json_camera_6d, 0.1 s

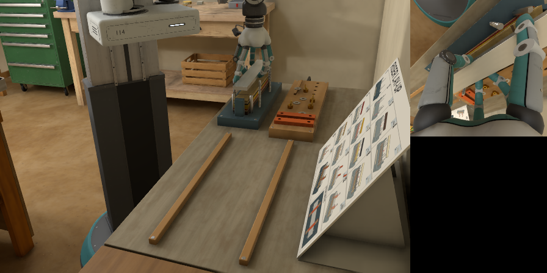R 163 -216 1335, 5 90 44, 93 11 -34, 43, tips 0 -31 146, 95 -33 142, 16 24 146, -16 24 146, -96 -33 142. Camera 491, -5 -90 -44
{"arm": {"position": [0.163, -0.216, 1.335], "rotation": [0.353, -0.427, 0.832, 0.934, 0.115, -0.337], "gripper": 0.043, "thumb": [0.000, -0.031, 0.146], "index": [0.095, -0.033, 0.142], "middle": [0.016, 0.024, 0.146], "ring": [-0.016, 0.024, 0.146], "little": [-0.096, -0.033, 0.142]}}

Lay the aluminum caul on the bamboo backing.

{"arm": {"position": [0.164, -0.211, 1.338], "rotation": [0.353, -0.427, 0.833, 0.935, 0.116, -0.336], "gripper": 0.028, "thumb": [0.000, -0.005, 0.133], "index": [0.093, -0.030, 0.144], "middle": [0.015, 0.001, 0.136], "ring": [-0.015, 0.002, 0.137], "little": [-0.095, -0.031, 0.143]}}
